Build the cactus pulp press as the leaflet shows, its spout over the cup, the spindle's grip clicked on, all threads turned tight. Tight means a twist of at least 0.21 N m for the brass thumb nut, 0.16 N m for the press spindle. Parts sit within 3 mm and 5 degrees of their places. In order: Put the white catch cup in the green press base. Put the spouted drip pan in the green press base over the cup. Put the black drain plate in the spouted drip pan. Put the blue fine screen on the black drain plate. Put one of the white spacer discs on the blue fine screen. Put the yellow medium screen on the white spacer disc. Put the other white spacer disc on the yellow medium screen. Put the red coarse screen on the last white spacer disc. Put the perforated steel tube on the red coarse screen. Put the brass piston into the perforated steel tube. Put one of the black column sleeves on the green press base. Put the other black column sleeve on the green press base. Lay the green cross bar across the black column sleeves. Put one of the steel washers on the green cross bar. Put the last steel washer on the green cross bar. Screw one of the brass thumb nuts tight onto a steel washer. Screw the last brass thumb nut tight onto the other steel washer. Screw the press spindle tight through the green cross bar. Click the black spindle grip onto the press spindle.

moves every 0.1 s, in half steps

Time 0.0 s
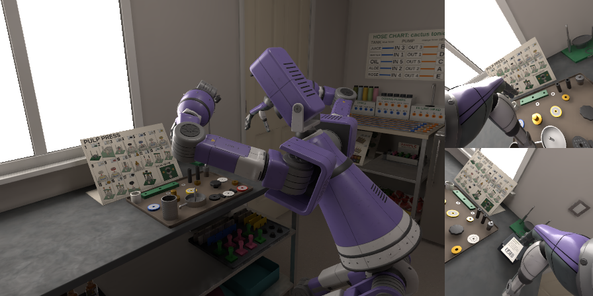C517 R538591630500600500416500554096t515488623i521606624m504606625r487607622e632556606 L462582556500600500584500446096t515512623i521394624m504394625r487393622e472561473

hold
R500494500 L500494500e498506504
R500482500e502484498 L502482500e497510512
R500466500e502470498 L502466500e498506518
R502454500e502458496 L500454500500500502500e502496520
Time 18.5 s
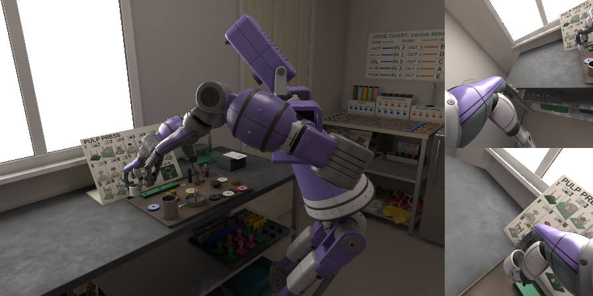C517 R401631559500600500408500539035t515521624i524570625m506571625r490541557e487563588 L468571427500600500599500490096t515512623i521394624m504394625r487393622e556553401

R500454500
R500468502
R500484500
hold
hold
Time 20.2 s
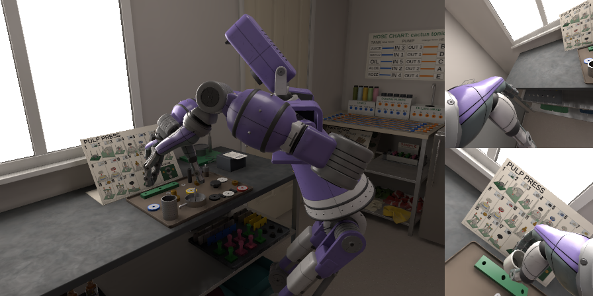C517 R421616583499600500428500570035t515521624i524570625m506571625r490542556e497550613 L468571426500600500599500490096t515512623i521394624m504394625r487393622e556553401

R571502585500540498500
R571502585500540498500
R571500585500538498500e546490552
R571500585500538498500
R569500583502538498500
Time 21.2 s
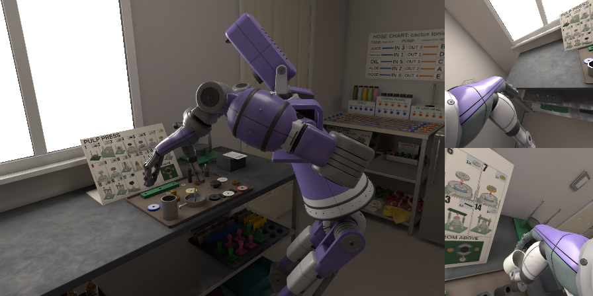C517 R458617628500600500491500600035t515521624i524570625m506571625r490542556e524549640 L468571427500600500599500490096t515512623i521394624m504394625r487393622e557552401

R558508593500538498500
R550516595502538498500e547506523
R542522598502538498500e536508516
R530526599500536500500e521512510
R522530600500534500500
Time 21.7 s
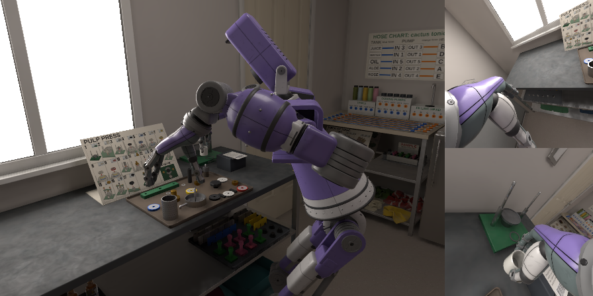C517 R471621653500600499525501597035t515521624i524570625m506571625r490542556e535552645 L468570426500600500599500490096t515512623i521394624m504394625r487393622e557552401

R518536601502534500500
R516536599502532500500
R514534593502530500500
R513530587502528500500
R509524571500524500500
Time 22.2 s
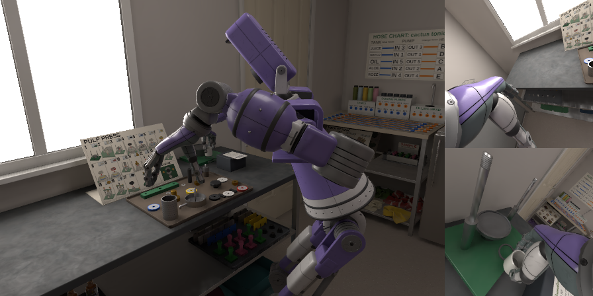C517 R475630679501600499552500585035t515521624i524570625m506571625r490542556e532557644 L468571427500600500599500490096t515512623i521394624m504394625r487393622e557552401

R508518555500518500500
R504512536502512502500
R502508522502508502500
hold
hold
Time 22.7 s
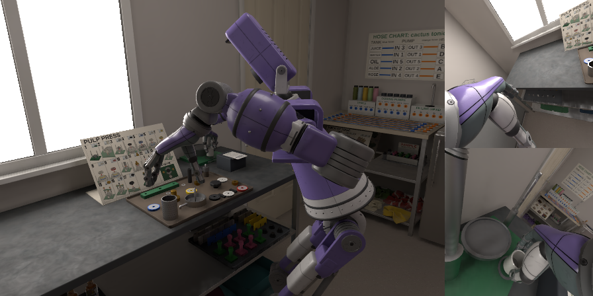C517 R476633688500600499561501579035t515521624i524570625m506571625r490542556e528561642 L468571427500600500599500490096t515512623i521394624m504394625r487393622e557552401

R500500500
hold
hold
hold
R500510500
R498518502
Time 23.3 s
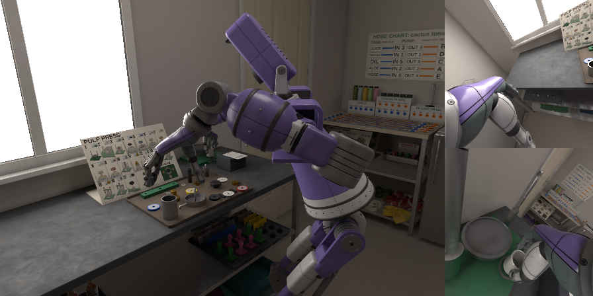C517 R476635688500600500561500579035t515521624i524570625m506571625r490542556e528561642 L468571426500600500599500490096t515512623i521394624m504394625r487393622e557552401

R498520502
R500514500
R500508498
R500502500
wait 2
Rt501511498i499493499m500495499r500501500
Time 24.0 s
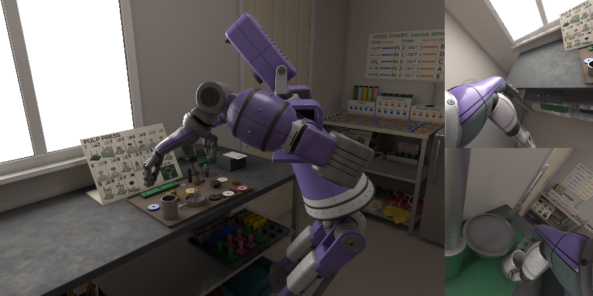C517 R476637688500600500561500579036t515520624i524571626m506571625r490543556e527563641 L468571426500600500599500490096t515512623i521394624m504394625r487393622e557552400

Rt500504500i500498500m500498500
Rt500499500i500501500m500501500r500499500
Rt500499500i500501500m500501500r500499500
Rt500498500i500502500m500502500
Rt500498500i500503500m500503500
Rt500495500i500507500m500506500r500500502
Rt500497500i500505500r500499505
Rr500498506
Rr500498506
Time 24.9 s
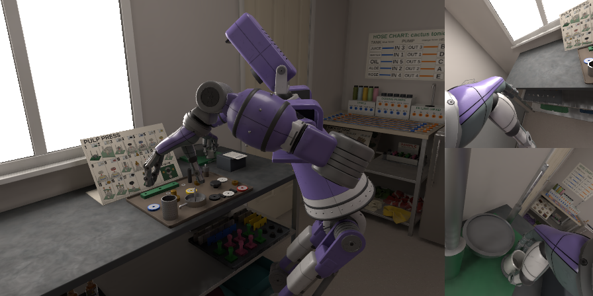C517 R476637688500600500561500579048t515515624i524578626m506578625r490541560e527563641 L468571426500600500599500490096t515512623i521394624m504394625r487393622e557552401

R500498500r500500505
R500480500r500500504
R500456500
R500432500
R500416500
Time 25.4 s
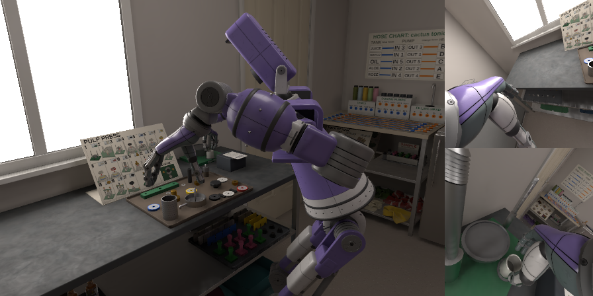C517 R476629688500600500561500579048t515515624i524578626m506578625r490540566e529559643 L468571427500600500599500490096t515512623i521394624m504394625r487393622e557552401

R500404500e513452507
R500396500e513452505
R500396500
R500396500
R500400500
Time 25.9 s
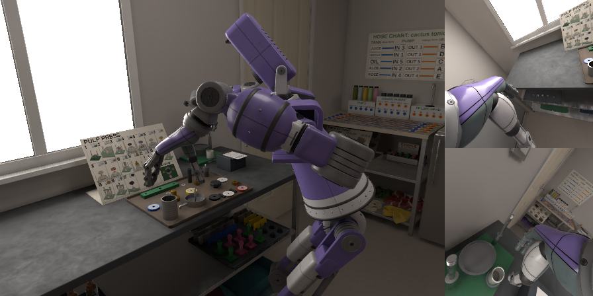C517 R476602688500600500561500579048t515515624i524578626m506578625r490540566e533547644 L468571427500600500599500490096t515512623i521394624m504394625r487393622e557553401

R500412500
R500430498
R500446500
R498460500
R498476500
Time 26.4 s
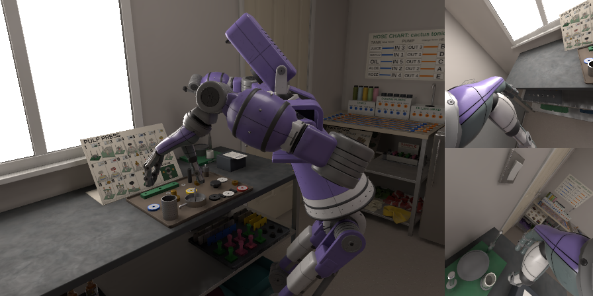C517 R476584688500600500561500579048t515515624i524578626m506578625r490540566e532541643 L468571426500600500599500490096t515512623i521394624m504394625r487393622e557553401

R500490500
hold
hold
Ri500501500
Rt500497500i500505500m500502500r500500501
Rt500489501i499513501m500509501r500498513
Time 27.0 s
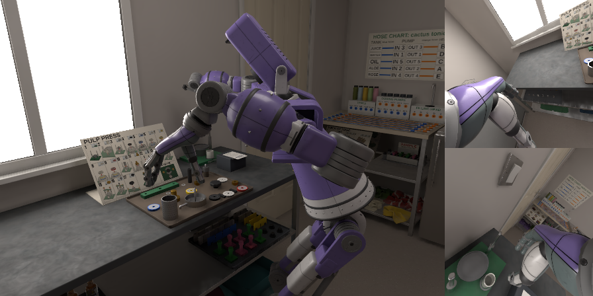C517 R476583688500600500561500579051t515514624i524581626m506579625r490540566e532541642 L468571426500600500599500490096t515512623i521394624m504394625r487393622e557553401

Rt500480500i498520500m499518501r498510539
Rt501477498i497520499m498524500r497547554
Rt501482498m498519499r496565542
Ri499508498m499511499r499550519
Rr501525500
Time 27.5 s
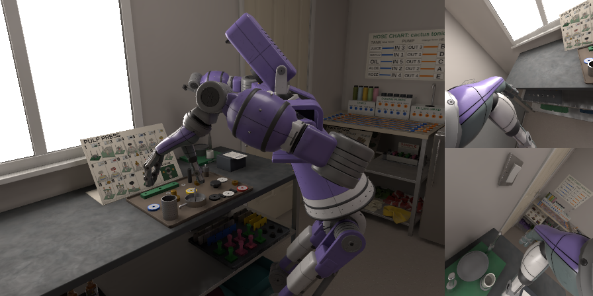C517 R476583688500600500561500579096t515488623i521604625m504606626r487598624e532541642 L468571427500600500599500490096t515512623i521394624m504394625r487393622e557553401

Rr501511498
Rt500503501i500498501m500498500r500506498
R499502494500498500500i500498501r500502499
R498506482500492500500
R496512464500484500500m500499500
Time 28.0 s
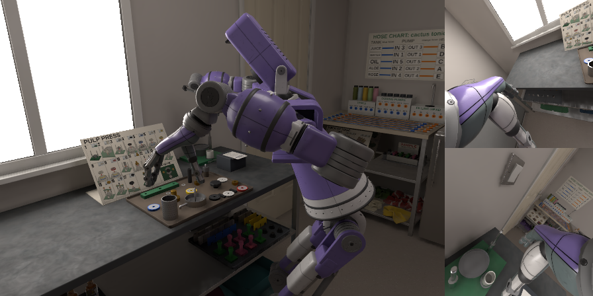C517 R476584686500600500558500582096t516490624i521604625m504604626r487603621e533541643 L468571427500600500599500490096t515512623i521394624m504394625r487393622e557553401

R497518448500476500500
R495522434500468500500
R494526424500464500500
R494528420500462500500
R494530420498462498500e525504507
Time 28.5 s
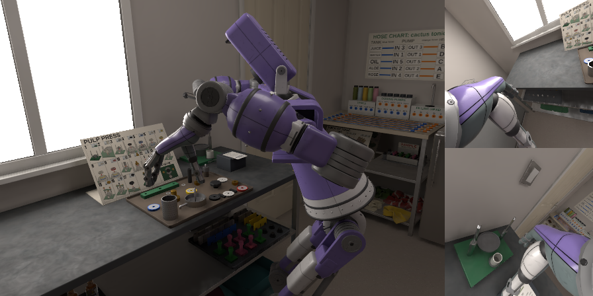C517 R475590667500600501530499595096t516491624i521603625m504604625r487603621e542544647 L468571426500600500599500490096t515512623i521394624m504394625r487393622e557553401

R494530418498462498500
R494530418498460500500
R494530418498460500500
R494528420498462500500
R494528420498462498500
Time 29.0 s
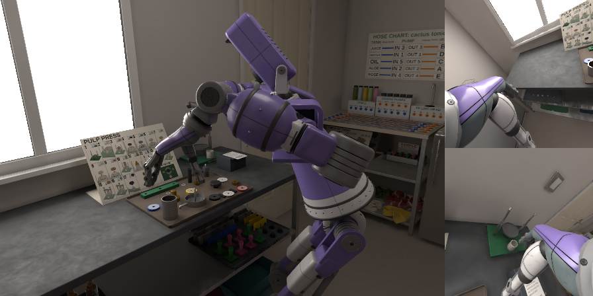C517 R473598645500600501494499600096t516491624i521603625m504604625r487603621e545545648 L468571427500600500599500490096t515512623i521394624m504394625r487393622e557552401

R492528418498462498500
R492528418498462500500e487498495
R494528420500462500500e485494495
R494528420500462500500
R494528418498462500500
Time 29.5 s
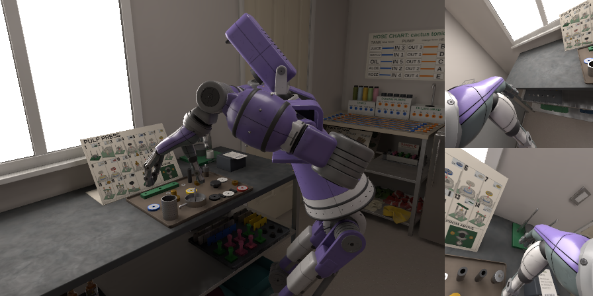C517 R471606623500600501460499592096t516491624i521603625m504604625r488603621e540545647 L469570426500600500599500490096t515512623i521394624m504394625r487393622e556553401

R494530418498462500500
R494530420498462500500
R494528418498460500500
R494528418500462500500
R494528418500462500500e456500478
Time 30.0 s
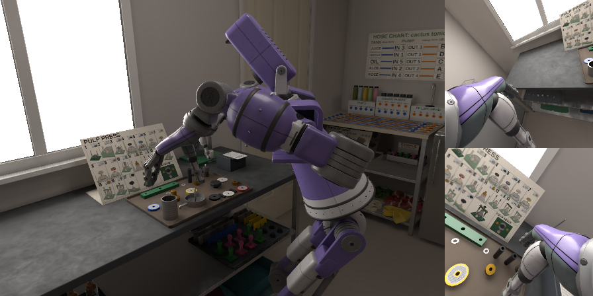C517 R469613602500600501431500572096t516491624i521603625m504604625r488603621e531547643 L468570427500600500599500490096t515512623i521394624m504394625r487393622e556553401

R494530418498462500500e455500476
R494530418498460500500
R494530418500460500500
R494526420500462500500
R494528418498462500500
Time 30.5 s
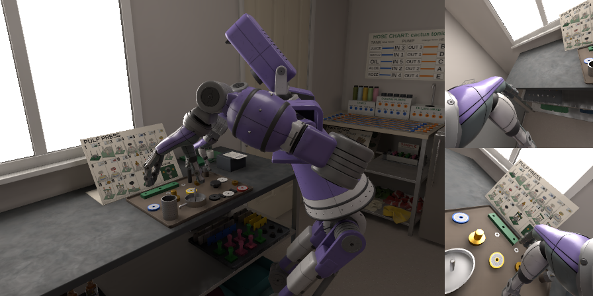C517 R468621580500600501410500543096t516491624i521603625m504604625r488603621e519548636 L468570427500600500599500490096t515512623i521394624m504394625r487393622e556553401

R494528418498462500500
R494528420498462500500e456510462
R494528422498462500500
R492526426500464500500
R496524438500470500500
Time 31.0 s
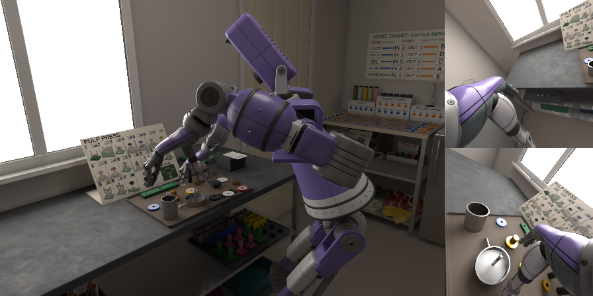C517 R466628559500600501401500511096t516491624i521603625m504604625r488603621e507552627 L468571426500600500599500490096t515512623i521394624m504394625r487393622e557552401

R497516450498476500500
R498512464498482500500
R498508476500490500500
R499506488500494500500
R500502496
